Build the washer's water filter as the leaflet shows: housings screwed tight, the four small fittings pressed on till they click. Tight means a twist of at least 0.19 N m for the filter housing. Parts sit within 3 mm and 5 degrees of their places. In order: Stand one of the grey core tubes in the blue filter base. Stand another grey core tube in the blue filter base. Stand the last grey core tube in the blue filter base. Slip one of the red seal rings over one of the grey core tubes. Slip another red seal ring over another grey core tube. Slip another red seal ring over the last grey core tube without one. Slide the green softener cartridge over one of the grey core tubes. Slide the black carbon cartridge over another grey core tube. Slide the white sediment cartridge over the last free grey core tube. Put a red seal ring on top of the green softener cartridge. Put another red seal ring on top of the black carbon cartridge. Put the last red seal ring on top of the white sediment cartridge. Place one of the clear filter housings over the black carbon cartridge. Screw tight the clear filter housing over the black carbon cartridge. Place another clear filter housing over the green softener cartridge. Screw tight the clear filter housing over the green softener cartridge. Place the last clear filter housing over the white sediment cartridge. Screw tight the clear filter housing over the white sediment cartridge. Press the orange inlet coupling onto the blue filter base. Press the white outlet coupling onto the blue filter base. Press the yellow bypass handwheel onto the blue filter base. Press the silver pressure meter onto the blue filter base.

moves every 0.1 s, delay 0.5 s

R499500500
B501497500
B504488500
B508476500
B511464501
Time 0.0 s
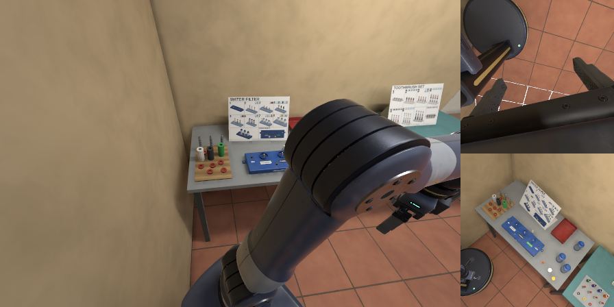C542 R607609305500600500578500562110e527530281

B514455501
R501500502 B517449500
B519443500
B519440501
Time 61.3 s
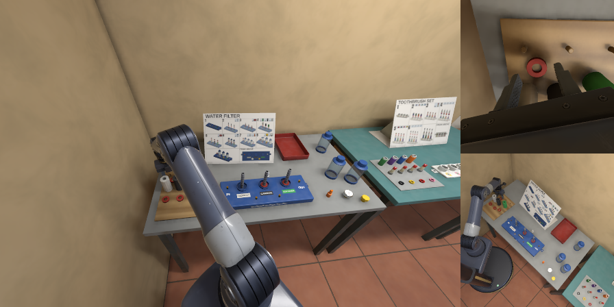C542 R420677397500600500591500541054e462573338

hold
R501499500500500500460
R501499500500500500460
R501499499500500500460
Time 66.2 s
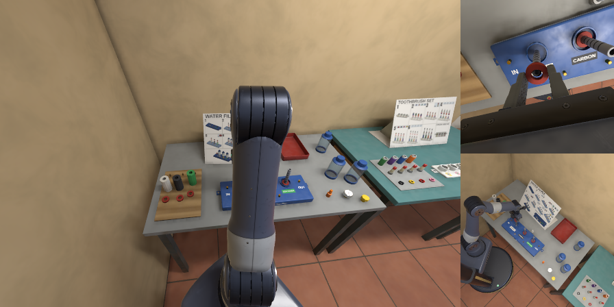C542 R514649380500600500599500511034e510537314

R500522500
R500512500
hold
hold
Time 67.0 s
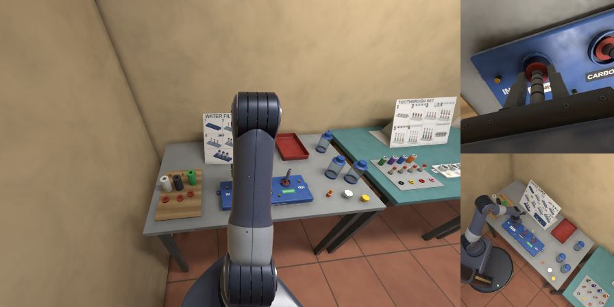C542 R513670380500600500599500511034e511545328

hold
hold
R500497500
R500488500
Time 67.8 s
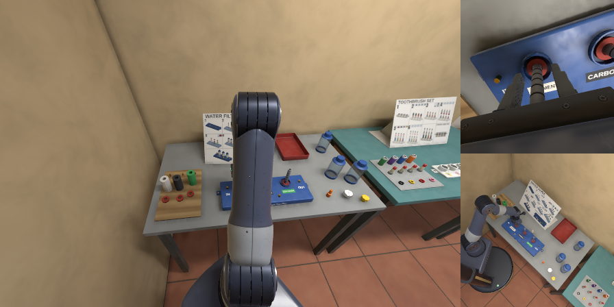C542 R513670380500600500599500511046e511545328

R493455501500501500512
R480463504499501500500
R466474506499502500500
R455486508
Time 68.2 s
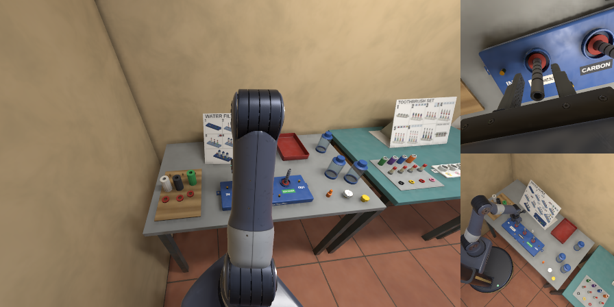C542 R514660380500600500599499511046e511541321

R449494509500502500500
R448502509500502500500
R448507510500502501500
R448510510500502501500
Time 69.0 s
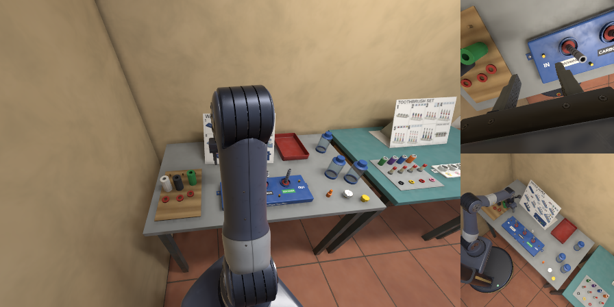C542 R488637385501600500600499507058e501537313

R462527507500502500500
R476524505500501501500
R488520502
R496510500
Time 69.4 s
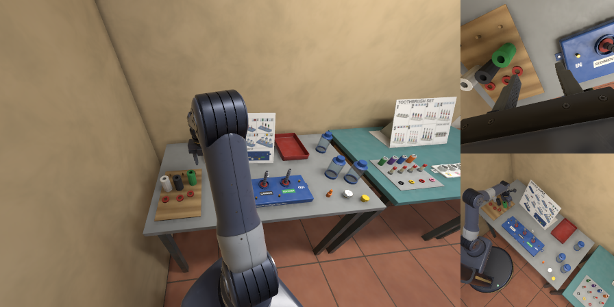C542 R465643390501600499600499503058e491543321

R499503499
hold
hold
R502505500500501500500
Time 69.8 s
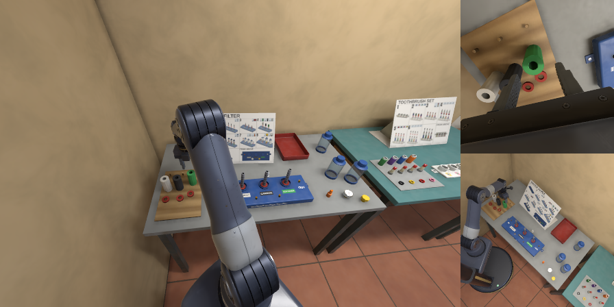C542 R449654393501600499600499501058e482551329

R502512500501501500500
R501518499
R500520499
R501517499
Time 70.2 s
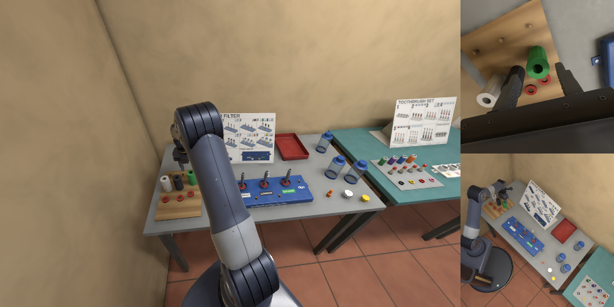C542 R448657393500600500600500501058e480552330

R501512499
R501506499
hold
hold
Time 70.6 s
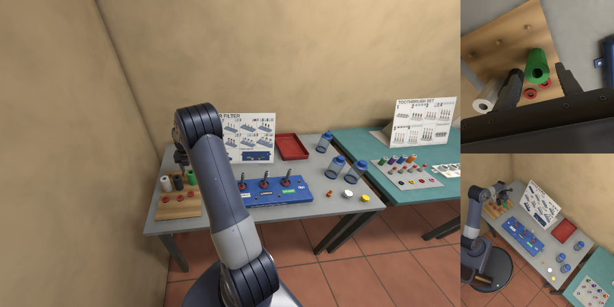C542 R448662393500600500600500500058e479554331

R501499500500500501460
R501499500500500501460
R501499499500500500460
R500499499500500500460
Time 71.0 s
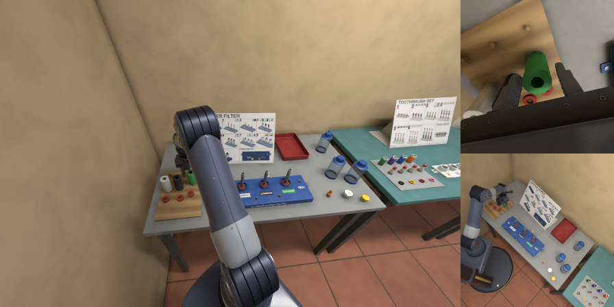C542 R448668393500600501600500500058e478556333

R500499500500500500490
R501499500500500500490
R501499499500500500490
hold
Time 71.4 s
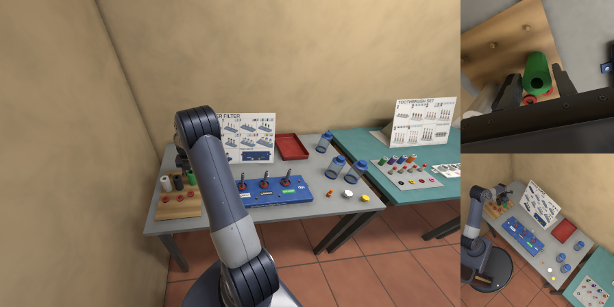C542 R448668393499600501600501500044e479556334

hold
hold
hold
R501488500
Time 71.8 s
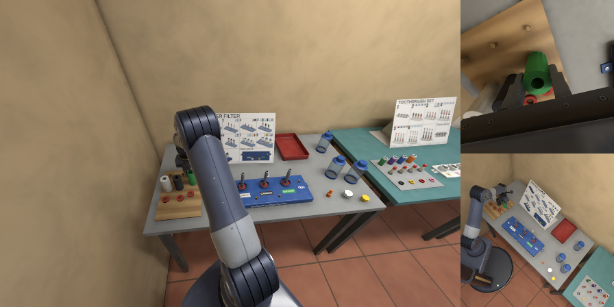C542 R448668393500600500600500500038e478557334

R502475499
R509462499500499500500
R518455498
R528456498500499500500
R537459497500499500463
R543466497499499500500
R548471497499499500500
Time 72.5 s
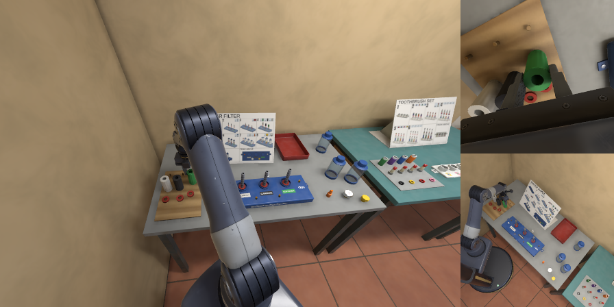C542 R448663393500600501600500500040e480554332

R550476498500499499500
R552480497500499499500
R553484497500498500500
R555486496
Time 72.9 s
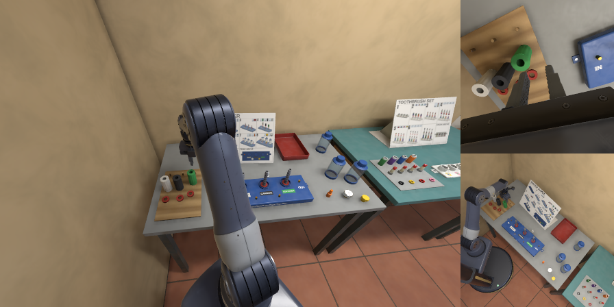C542 R460644392499600501600501502026e489545323

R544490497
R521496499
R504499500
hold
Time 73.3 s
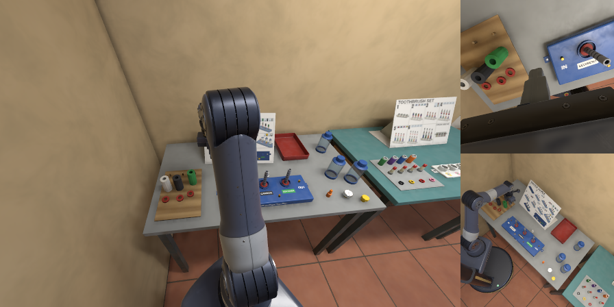C542 R481633391500600501600500503000e499539316

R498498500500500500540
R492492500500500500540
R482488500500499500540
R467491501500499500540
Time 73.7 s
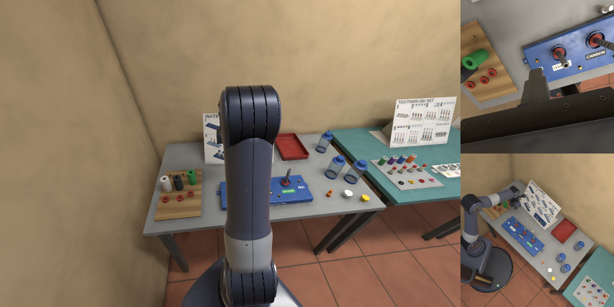C542 R498629390499600500600501505000e505536313

R455499503500499500538
R449508503500499500500
R449515503500498500500
R451521503
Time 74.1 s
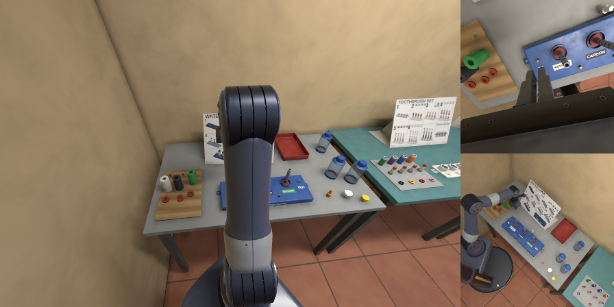C542 R497628390499600500600501505011e505536312

R453526503
R457530503500499501500
R463535502500498500500
R471540501
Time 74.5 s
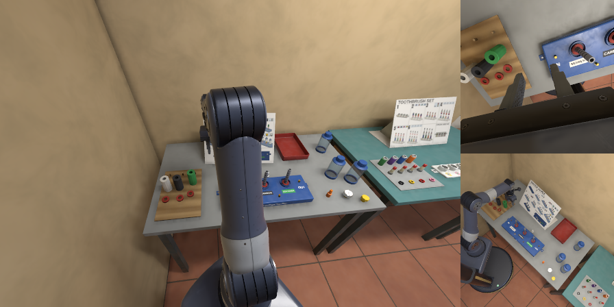C542 R479627391500600500600500506047e499538315

R480539501500499501500
R489531500500499501500
R496521500
R500509499
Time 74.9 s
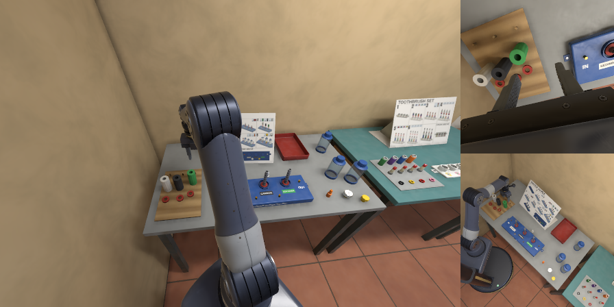C542 R458638393500600500600500508058e488544322

hold
R501499499
hold
R501501499
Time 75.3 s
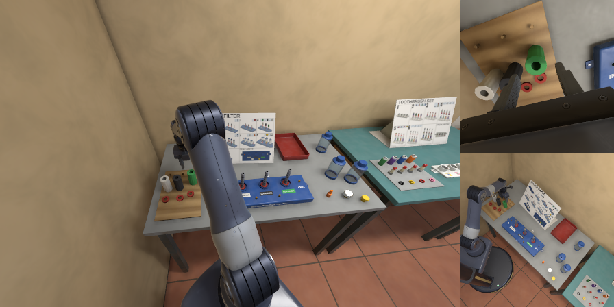C542 R448655394500600499599500510058e481552329

R501507499501499500500
R500514499
R500518499
R501519500
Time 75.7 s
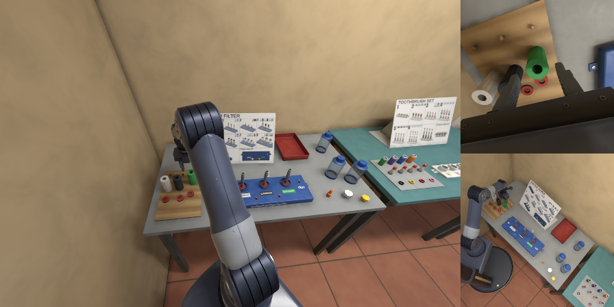C542 R448657394500600500599500510058e480553330

R501516500
R500511499
R500505499
hold
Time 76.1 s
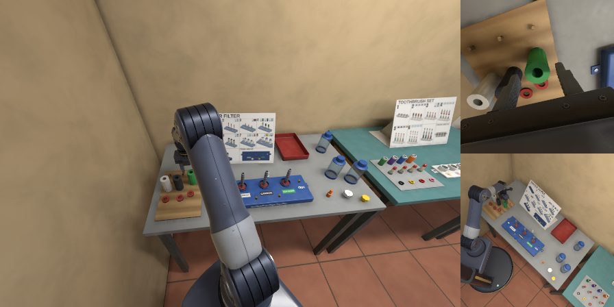C542 R448662393500600500599500511058e480554331

R501499500500500500460
R501499499500500500460
R501499499500500500460
R501499499500500500460
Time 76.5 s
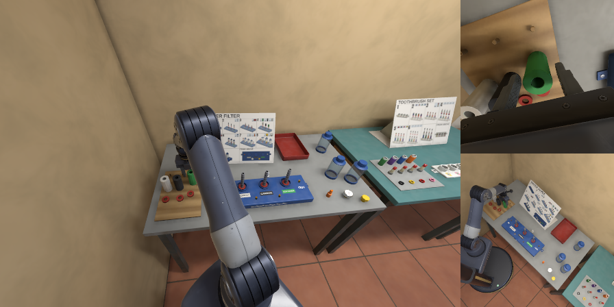C542 R448668393500600500599500511058e478557334

R501499500500500500461
hold
hold
hold
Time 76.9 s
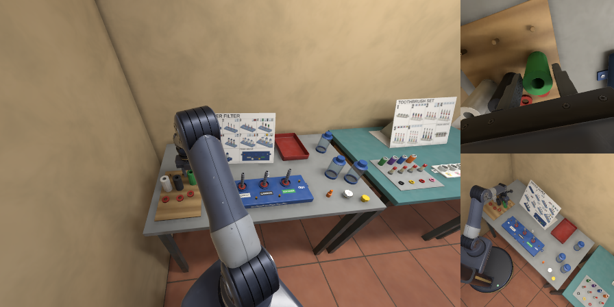C542 R448668393500600500599500511044e478557334

R501488499
R502475499
R509461499
R517454498
R528455498
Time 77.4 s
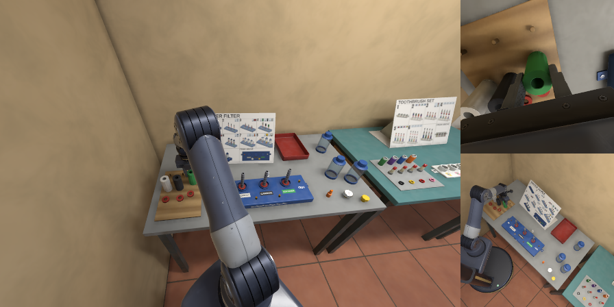C542 R448668394500600500599500511038e478557334

R537460498
R544466497
R547471497500500500500
R550476497
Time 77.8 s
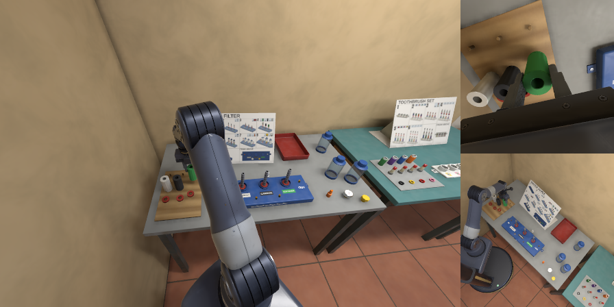C542 R451656393500600501599500511038e481552330

R552480496
R553483496
R553486497
R555488497
